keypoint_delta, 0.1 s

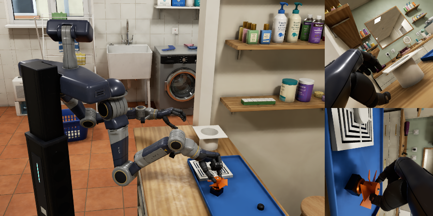R 240 739 1109, 47 74 -49, 73 0 69, 13, tips 15 26 125, 16 64 126, 6 45 62, -10 43 56, -22 42 51. L 111 721 1605, 78 58 -23, -55 82 16, 54, tips 15 -13 124, 21 -81 125, 4 -81 125, -12 -82 122, -27 -84 109. Base. Camera 815, 1 37 93, 100 -2 0

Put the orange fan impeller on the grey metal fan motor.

R500505500510500508492500490t502516496i501484495m500500500r500499500l501500500 L500500500498504500503496499t500500500i500501500m500499500r500500500l500499500 B500500500
